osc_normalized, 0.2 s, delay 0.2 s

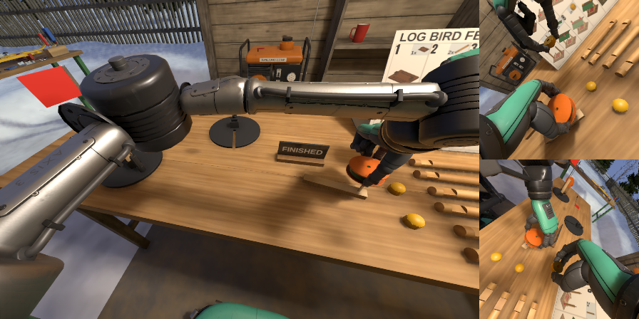R 558 -302 167, -2 0 -100, 8 100 0, 18, tips 16 33 123, 23 66 125, 6 65 124, -10 43 56, -22 42 51. L 481 -198 78, 0 0 -100, -95 32 0, 52, tips 15 -14 124, 24 -79 125, 6 -82 126, -10 -42 56, -22 -42 51. Base. Head 11 30. Camera 215 17 356, 67 17 -72, 19 -98 -6

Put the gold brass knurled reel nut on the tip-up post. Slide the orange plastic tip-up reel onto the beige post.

[0.000, 0.000, 0.000, 0.000, 0.000, 0.000, 0.95, 0.000, 0.000, 0.000, 0.000, 0.000, 0.000, 0.000, 0.000, 0.000, 0.000, 0.000, 0.000, 0.000, 0.000, 0.000, -0.004, -0.003, -0.003, -0.006, 0.004, -0.003, 0.22, 0.000, 0.000, 0.000, 0.000, 0.000, 0.000, 0.000, 0.000, 0.000, 0.000, 0.000, 0.000, 0.000, 0.000, 0.000, 0.000, 0.000, 0.000, 0.000, 0.000]
